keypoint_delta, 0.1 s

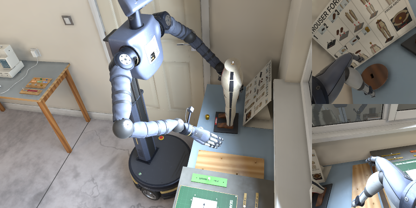R 121 1183 985, 43 76 48, 75 0 -66, 96, tips 15 -23 117, 21 117 118, 4 117 119, -13 117 115, -28 114 95. L 370 1406 1581, 0 100 0, -96 0 27, 96, tips 15 13 123, 24 -105 125, 7 -106 125, -10 -40 66, -22 -39 60. Base. Camera 1477, -10 68 73, 99 15 0

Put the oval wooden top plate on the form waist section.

R500501499501499501500500500t500500500i500500500m500500500r500499500l500500500 L498501504t500500500i500498500r500500500l500500500 B500500500
